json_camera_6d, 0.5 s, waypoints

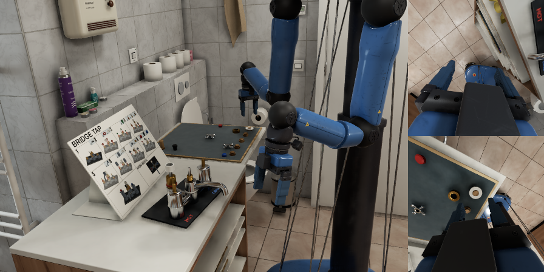R 232 -120 1915, 7 93 36, 96 -15 22, 56. L 182 158 1048, -11 96 27, -44 -29 85, 94. Base. Camera 1564, -7 -93 -36
{"right": {"position": [0.232, -0.120, 1.915], "rotation": [-0.256, -0.330, 0.909, 0.964, -0.153, 0.216], "gripper": 0.056}, "left": {"position": [0.182, 0.158, 1.048], "rotation": [-0.890, 0.024, -0.455, -0.442, -0.293, 0.848], "gripper": 0.094}, "base": [0.000, 0.000, 0.000]}

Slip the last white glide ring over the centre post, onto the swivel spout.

{"right": {"position": [0.236, -0.049, 1.942], "rotation": [-0.256, -0.330, 0.908, 0.964, -0.153, 0.217], "gripper": 0.056}, "left": {"position": [0.182, 0.158, 1.049], "rotation": [-0.890, 0.024, -0.455, -0.442, -0.293, 0.848], "gripper": 0.094}, "base": [0.000, 0.000, 0.000]}
